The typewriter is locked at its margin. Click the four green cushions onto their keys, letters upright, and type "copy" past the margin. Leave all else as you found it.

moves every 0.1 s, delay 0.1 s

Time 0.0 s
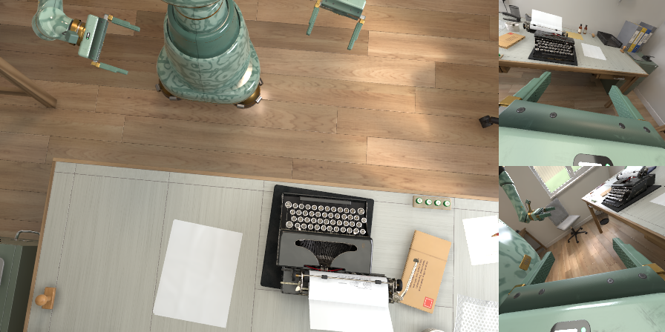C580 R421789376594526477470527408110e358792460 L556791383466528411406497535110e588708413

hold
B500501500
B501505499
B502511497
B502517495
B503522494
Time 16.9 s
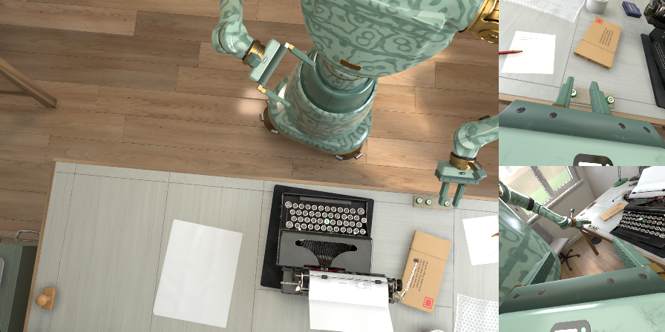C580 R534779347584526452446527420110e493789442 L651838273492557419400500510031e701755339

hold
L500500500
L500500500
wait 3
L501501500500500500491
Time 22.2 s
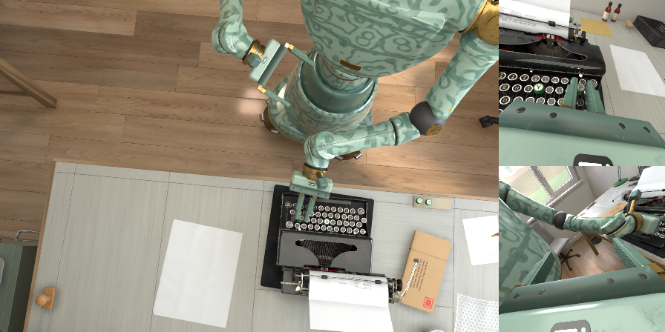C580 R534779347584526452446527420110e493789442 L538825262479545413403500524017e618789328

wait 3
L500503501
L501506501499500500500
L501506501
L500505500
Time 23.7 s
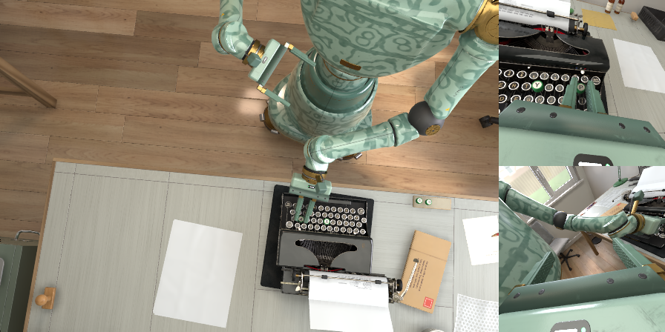C580 R534779347584526452446527420110e493789442 L538828262480553418403500524022e617789328

L500500500501500500500
hold
hold
hold
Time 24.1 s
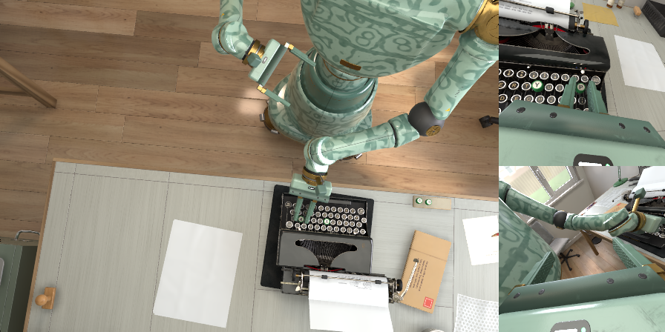C580 R534779347584526452446527420110e493789442 L538828261480554418403500524022e617789327

L500494501
L499490501
L493493501502500499500e493495495
L487499501504500499500
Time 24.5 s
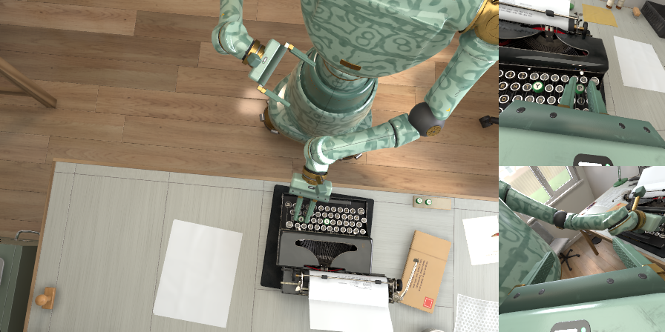C580 R534779347584526452446527420110e493789442 L538826262480554418403500524022e617788326

L488504501
L495508501
L500509501
L501508501
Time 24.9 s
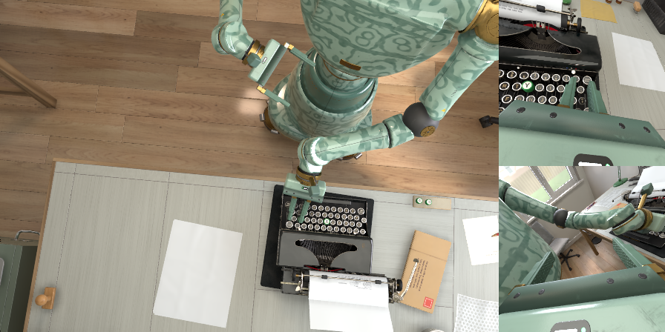C580 R534779347584526452446527420110e493789442 L534828262480557420403500524022e613787327

L501507500
hold
hold
hold
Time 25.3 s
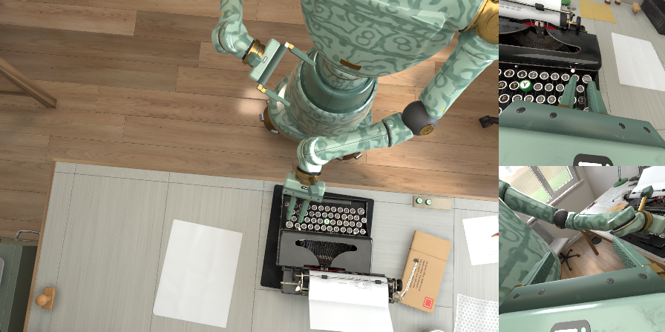C580 R534779348584526452446527420110e493789442 L533828262480556419403500524022e612787327

L502499501
L505492501502499499500
L516486501501496500500
L529486503501493500503e522503496
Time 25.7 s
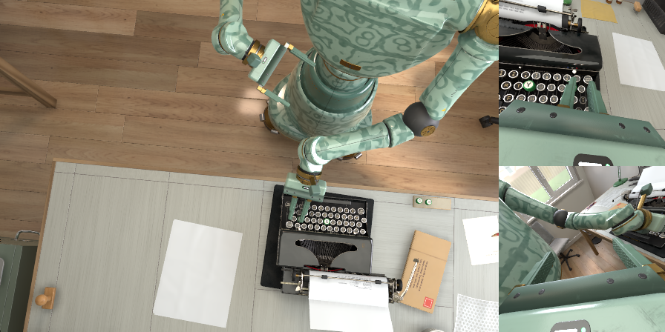C580 R534779347584526452446527420110e493789442 L536825262482557420402500522022e615788327

L542492505501490500500e529506498
L551497506500487500500e533508502
L556501507500485500500e534508506
L557503508500485500500e534506508
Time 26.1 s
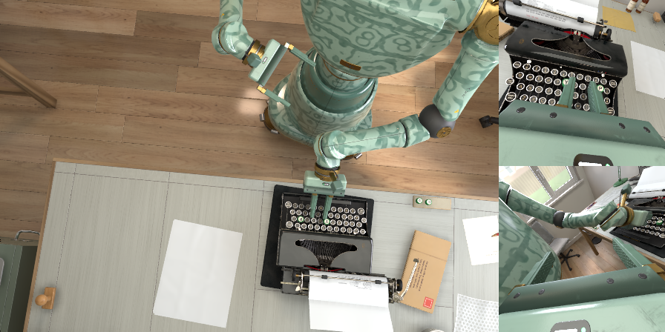C580 R534779347584526452446527420110e493789442 L556823265495557418400500506025e628791327

L557505508500485500500e533505508
L557506508500485500503e533504509
L557507507500486499500e532503510
L557508508500486499500e532501510
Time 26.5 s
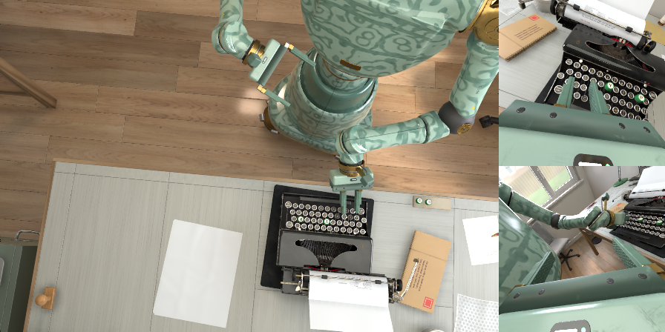C580 R534779347584526452446527420110e493789442 L579825268511558419401500486028e642792331

L557508508499485500500e531500510
L556509509499485500500e531498510
L556510509500485499500
L556510509500486499503
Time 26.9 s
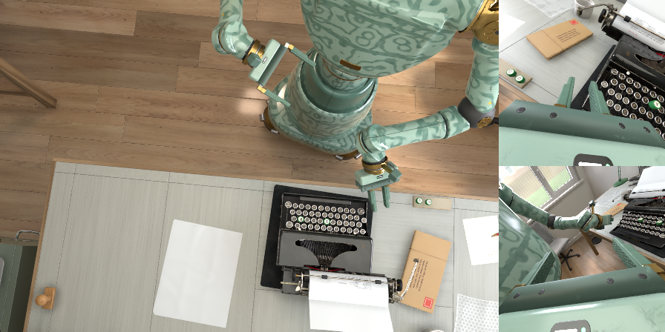C580 R534779347584526452446527420110e493789442 L599828271525557422405499469028e653792334

L555511509500486500500
L554513509500486500500e527492509
L548513508500487499500e523492506
L541513507500489499500
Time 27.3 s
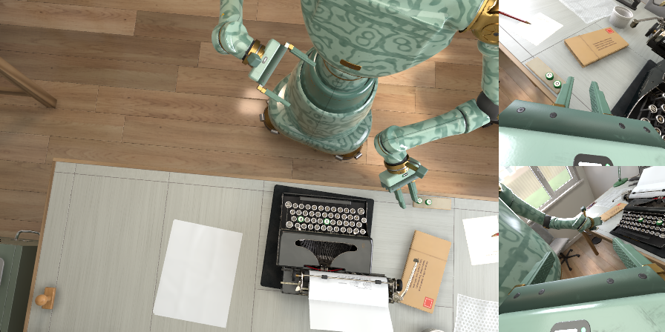C580 R534779347584526452446527420110e493788442 L624834275542557429414500449031e667789339

L529513505500493500500
L518511503500496500500
L508507501
L502503501
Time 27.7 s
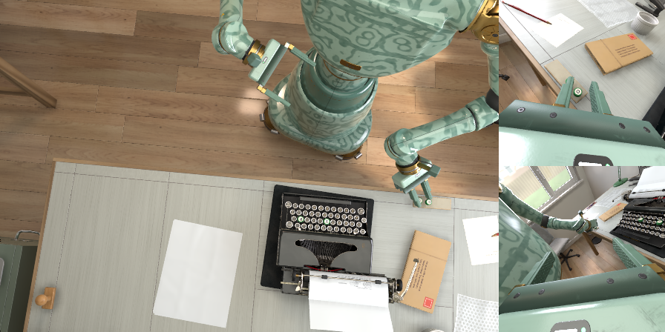C580 R534779347584526452446527420110e493789442 L633839276547557432418500443031e671788341

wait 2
L500500500
hold
L500500500500499500500
hold
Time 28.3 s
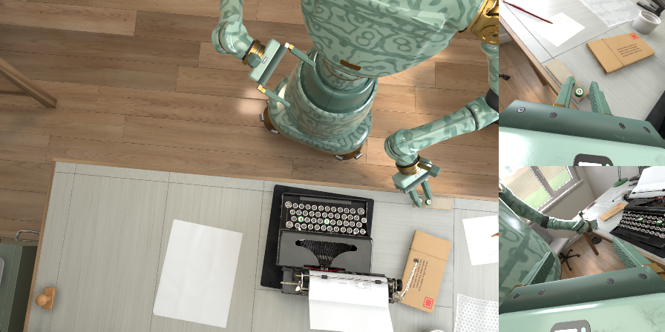C580 R534779347584526452446527420110e493789442 L633839276547557432418500443031e670788341

hold
hold
L500501501500496500491
L500503501501491500500
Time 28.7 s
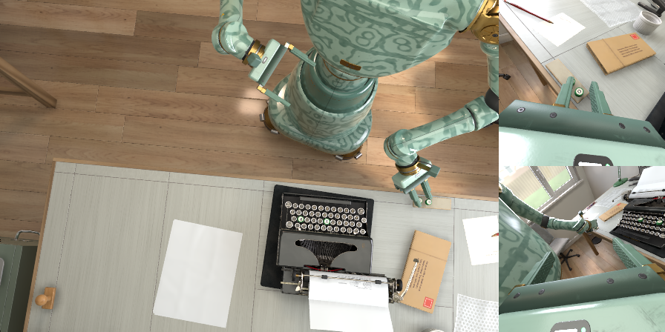C580 R534779347584526452446527420110e493789442 L633839276549557434419500441022e669788341

L500504501501490500500
L499504501500493500500
L499505501500496500500
L500506501
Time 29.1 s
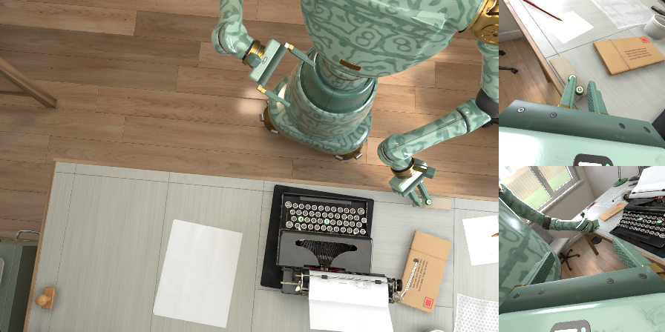C580 R534779347584526452446527420110e493789442 L633841276555557440426500432022e664791340

L500505500
L501504500
hold
hold
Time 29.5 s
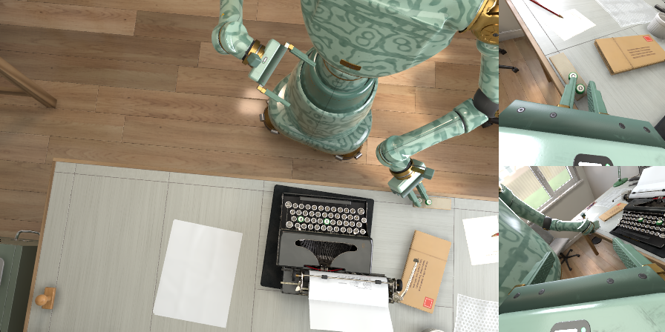C580 R534779347584526452446527420110e493789442 L633843276556558440427500432022e664791341

hold
L500500500500500500492
hold
hold
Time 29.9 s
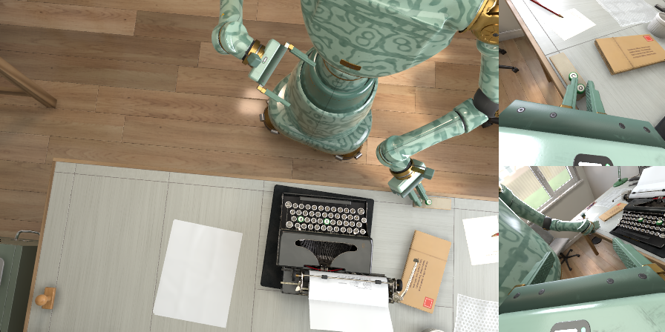C580 R534779347584526452446527420110e493789442 L633843276556558440427500432017e664791341

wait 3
L500495501
L498489500500501500500
L490483497499505500500e503496494
L480479495499509500500e501496492
L470479493499514499500e497499493
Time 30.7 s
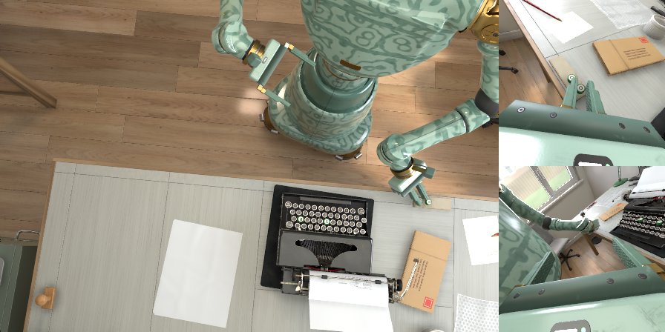C580 R534779347584526452446527420110e493788442 L630838276553557437423500436017e665790339

L464481491498517499500e494500494
L461484491498519499500e493501494
L460486491498519499500e493500493
L460489492498519499500e492500493
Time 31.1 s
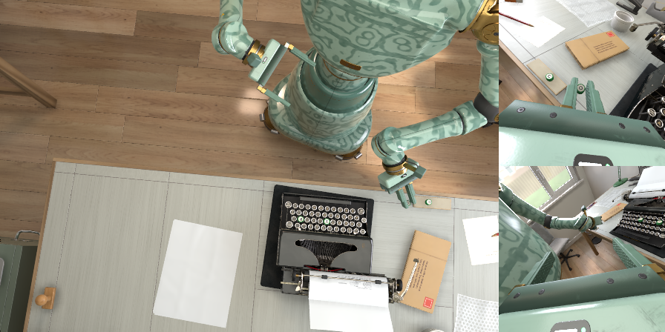C580 R534779347584526452446527420110e493789442 L615830272537555425410500456017e662790336

L460489492498519500500e493499492
L460490492498519500500
L460491492498519500500
L460492493498519500500
